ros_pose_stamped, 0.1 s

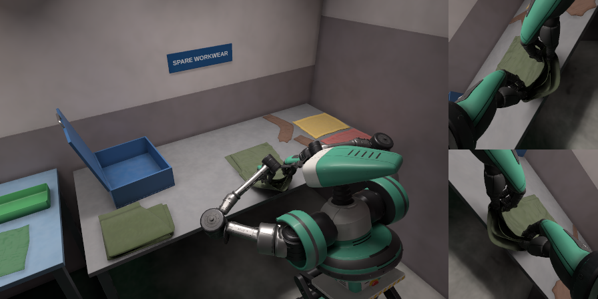R 478 -59 102, 2 -4 -100, 94 33 1, 0, tips 16 55 122, 21 70 126, 4 67 125, -12 62 122, -27 65 109. L 487 63 103, 4 3 -100, -88 48 -2, 0, tips 17 -56 122, 21 -70 125, 4 -62 125, -12 -60 122, -27 -62 109. Base. Camera -385 707 1003, 75 -36 -55, -46 -89 -4
right_pose: {position: {x: 0.4783, y: -0.0593, z: 0.1022}, orientation: {x: 0.579, y: 0.815, z: -0.008, w: 0.020}}
right_gripper: {position: 0.0000}
right_thumb: {thumb_x: 0.0161, thumb_y: 0.0555, thumb_z: 0.1217}
right_index: {index_x: 0.0207, index_y: 0.0700, index_z: 0.1257}
right_middle: {middle_x: 0.0039, middle_y: 0.0674, middle_z: 0.1252}
right_ring: {ring_x: -0.0124, ring_y: 0.0624, ring_z: 0.1218}
right_little: {little_x: -0.0273, little_y: 0.0646, little_z: 0.1094}
left_pose: {position: {x: 0.4875, y: 0.0630, z: 0.1032}, orientation: {x: -0.509, y: 0.860, z: 0.002, w: 0.023}}
left_gripper: {position: 0.0000}
left_thumb: {thumb_x: 0.0166, thumb_y: -0.0556, thumb_z: 0.1216}
left_index: {index_x: 0.0215, index_y: -0.0700, index_z: 0.1251}
left_middle: {middle_x: 0.0037, middle_y: -0.0619, middle_z: 0.1250}
left_ring: {ring_x: -0.0122, ring_y: -0.0600, ring_z: 0.1217}
left_little: {little_x: -0.0272, little_y: -0.0621, little_z: 0.1095}
base: {forward: 0.0000, left: 0.0000, turn_left: 0.000}

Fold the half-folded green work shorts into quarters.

right_pose: {position: {x: 0.4634, y: -0.0579, z: 0.1234}, orientation: {x: 0.583, y: 0.812, z: -0.015, w: 0.015}}
right_thumb: {thumb_x: 0.0192, thumb_y: 0.0795, thumb_z: 0.1077}
right_index: {index_x: 0.0201, index_y: 0.0514, index_z: 0.1204}
right_middle: {middle_x: 0.0044, middle_y: 0.0595, middle_z: 0.1225}
right_ring: {ring_x: -0.0124, ring_y: 0.0626, ring_z: 0.1218}
right_little: {little_x: -0.0272, little_y: 0.0650, little_z: 0.1094}
left_pose: {position: {x: 0.4724, y: 0.0630, z: 0.1238}, orientation: {x: -0.512, y: 0.859, z: 0.006, w: 0.019}}
left_thumb: {thumb_x: 0.0186, thumb_y: -0.0784, thumb_z: 0.1085}
left_index: {index_x: 0.0203, index_y: -0.0519, index_z: 0.1200}
left_middle: {middle_x: 0.0044, middle_y: -0.0538, middle_z: 0.1211}
left_ring: {ring_x: -0.0122, ring_y: -0.0604, ring_z: 0.1218}
